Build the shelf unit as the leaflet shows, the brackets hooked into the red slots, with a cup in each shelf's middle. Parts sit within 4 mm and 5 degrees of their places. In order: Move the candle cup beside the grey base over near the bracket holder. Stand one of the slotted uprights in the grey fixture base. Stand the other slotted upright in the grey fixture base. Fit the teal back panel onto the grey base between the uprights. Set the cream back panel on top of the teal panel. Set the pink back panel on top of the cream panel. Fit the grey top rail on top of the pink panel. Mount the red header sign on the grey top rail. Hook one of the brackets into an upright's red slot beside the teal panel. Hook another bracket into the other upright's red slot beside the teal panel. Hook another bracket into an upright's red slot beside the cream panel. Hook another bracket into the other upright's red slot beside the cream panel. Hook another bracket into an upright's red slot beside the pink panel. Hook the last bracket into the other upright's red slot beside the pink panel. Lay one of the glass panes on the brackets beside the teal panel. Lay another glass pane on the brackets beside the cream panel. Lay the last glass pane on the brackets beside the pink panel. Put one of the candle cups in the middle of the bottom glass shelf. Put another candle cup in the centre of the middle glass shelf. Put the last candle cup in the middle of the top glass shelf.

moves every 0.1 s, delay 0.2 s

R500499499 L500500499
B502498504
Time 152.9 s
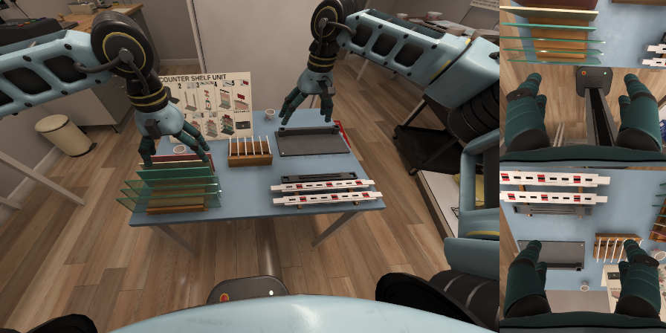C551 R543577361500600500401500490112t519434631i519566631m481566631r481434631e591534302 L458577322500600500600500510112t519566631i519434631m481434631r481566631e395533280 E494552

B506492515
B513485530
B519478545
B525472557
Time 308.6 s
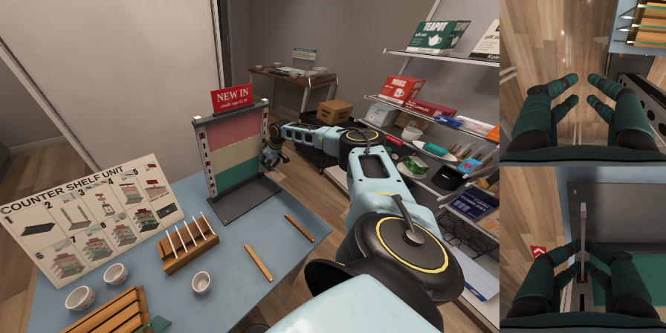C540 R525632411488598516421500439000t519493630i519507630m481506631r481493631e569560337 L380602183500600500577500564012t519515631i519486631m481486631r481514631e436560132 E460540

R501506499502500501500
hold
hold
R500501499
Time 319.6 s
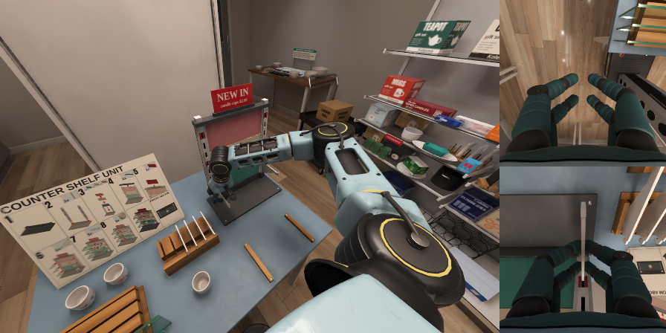C540 R472632365486597520420501440000t519494630i519507630m481507631r481493630e553557342 L380602183500600500577500564012t519515631i519486631m481486631r481514631e436560132 E460540

R496499507
R496499506
R496499506
R497500504
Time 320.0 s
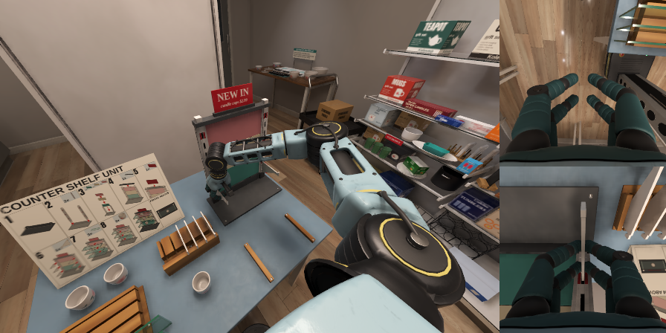C540 R470632367488597519420501440000t519494630i519507630m481507631r481493630e550558342 L380602183500600500577500564012t519515631i519486631m481486631r481514631e436560132 E460540

R499501503
R500503501
R501505500501500501500
R501506499
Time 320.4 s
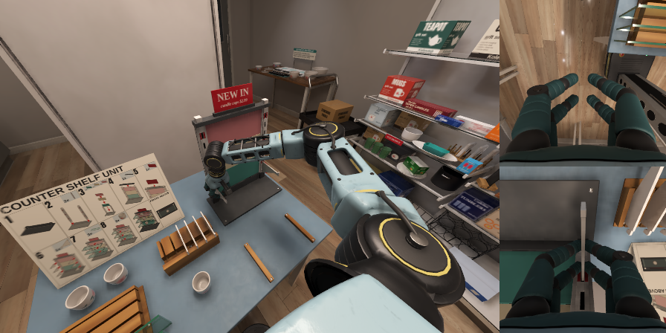C540 R469632369488597519420501440000t519494630i519507630m481507631r481493630e548558343 L380602183500600500577500564012t519515631i519486631m481486631r481514631e436560132 E460540

R501506499501500501500
R501505500
hold
hold
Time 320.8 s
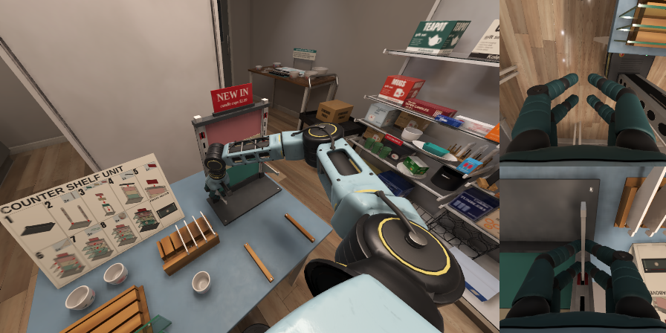C540 R469633369487597519420501440000t519494630i519507630m481507631r481493630e548559343 L380602183500600500577500564012t519515631i519486631m481486631r481514631e436560132 E460540

hold
Rt500510495i500483491m500483491r500517491
Rt501500500i500499500m500501500r500501500
Rt500498500i500502500m500502500r500498500
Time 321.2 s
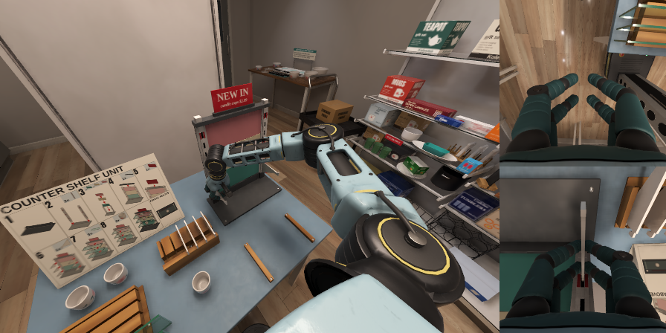C540 R469634369486597520420501440000t519494630i519507630m481507630r481493630e548559343 L380602183500600500577500564012t519515631i519486631m481486631r481514631e436560132 E460540

Rt500496500i500504500m500504500r500496500
Rt500496500i500504500m500504500r500496500
hold
Rt500498500i500502500r500497500
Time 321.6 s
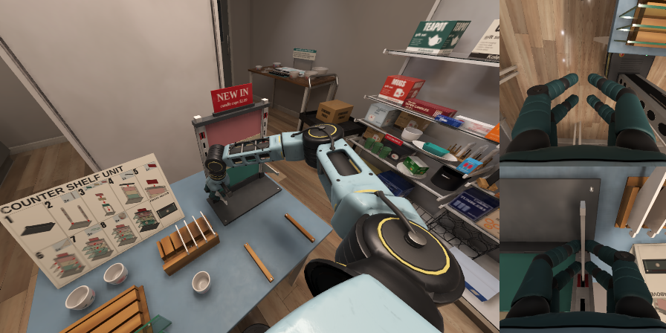C540 R469634369486597520420501440004t519490630i519511631m481510631r481490631e548559343 L380602183500600500577500564012t519515631i519486631m481486631r481514631e436560132 E460540

Rt500498500i500502500m500502500
R502495498r500498500
R502489497t499498501
R503480496
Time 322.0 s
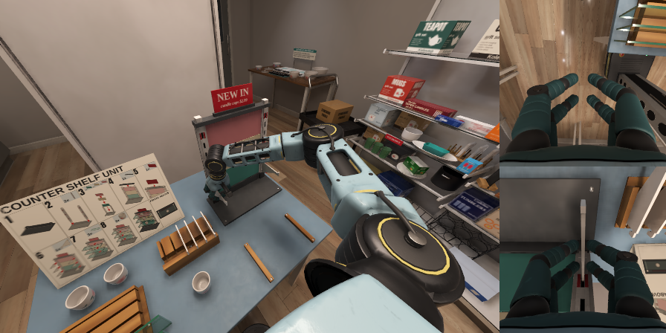C540 R469634369487597520420501440010t519487630i519513631m481513631r481487631e548559343 L380602183500600500577500564012t519515631i519486631m481486631r481514631e436560132 E460540

R505471495r500499500
R504466490501500500500
R500466483502500500500e506485499
R491475473503500501500e495487500
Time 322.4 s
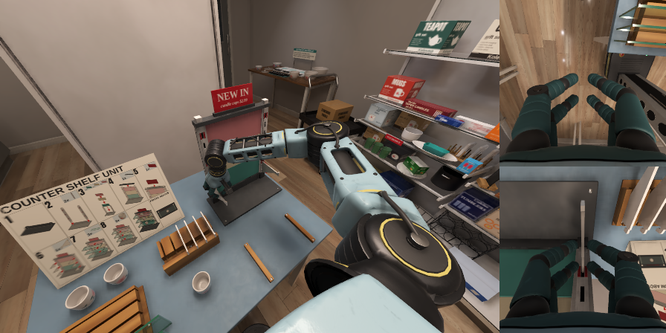C540 R470627368486597520420501440012t518486631i519514631m481514631r481486631e550557342 L380602183500600500577500564012t519515631i519486631m481486631r481514631e436560132 E460540

R479489462503500501500
R469503454
R463511451501501501500
R461516451
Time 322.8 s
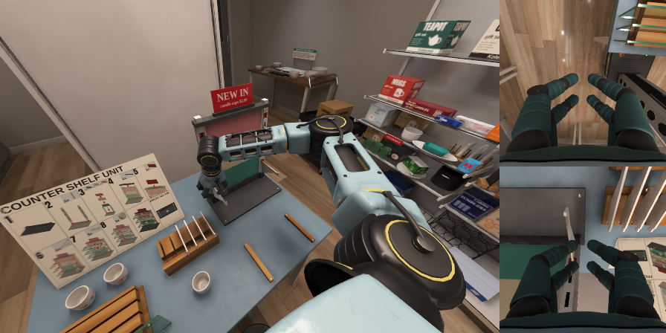C540 R466620359486596523420503440012t518486631i519514631m481514631r481486631e550553342 L380602183500600500577500564012t519515631i519486631m481486631r481514631e436560132 E460540

R462519452499501501500
R462522453498500501500e454509494
R463525455497500501500
R466526459
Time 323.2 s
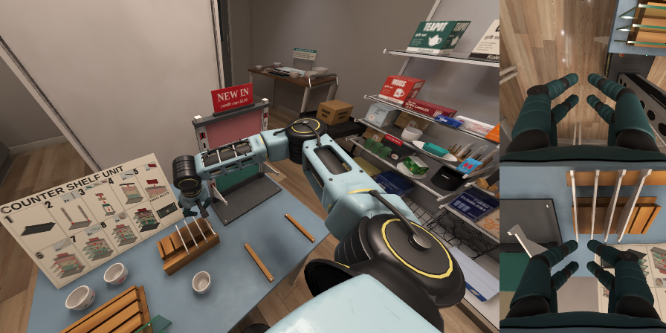C540 R453626343486596524420502441012t518486631i519514631m481514631r481486631e537555342 L380602183500600500577500564012t519515631i519486631m481486631r481514631e436560132 E460540

R472524467498500501500
R481518477
R491510487
hold
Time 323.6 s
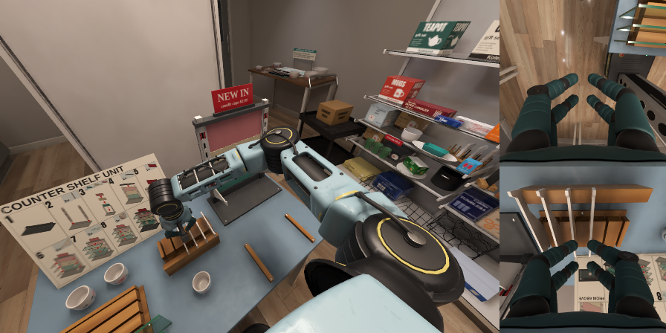C540 R441634330485597521419501441012t518486631i519514631m481514631r481486631e522560339 L381602183500600500577500564012t519515631i519486631m481486631r481514631e437560132 E460540

hold
hold
hold
hold
hold
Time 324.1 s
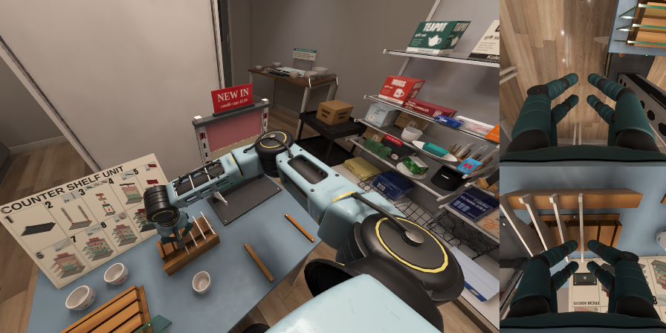C540 R440636328485597521420500441012t518486631i519514631m481514631r481486631e519561338 L381602183500600500577500564012t519515631i519486631m481486631r481514631e436560132 E460540

hold
R502500501
hold
hold
R501499500
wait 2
R501506500
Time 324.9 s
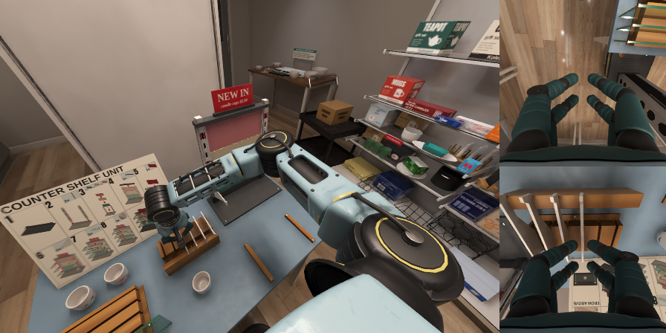C540 R440636328485597521420500441012t518486631i519514631m481514631r481486631e519562338 L381602183500600500577500564012t519515631i519486631m481486631r481514631e436560132 E460540

R502512500
R502521499
R502525499500500501500
R501524499
R501520500
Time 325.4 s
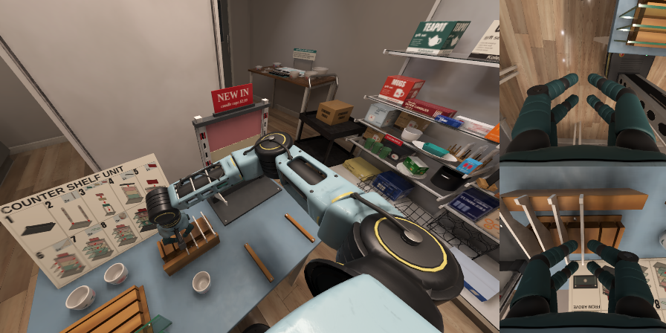C540 R440639328485597521420500441012t518486631i519514631m481514631r481486631e519563338 L381602183500600500577500564012t519515631i519486631m481486631r481514631e436560132 E460540

R501512500e496503498
hold
hold
Rt501504500i500495500m500495500r500505500
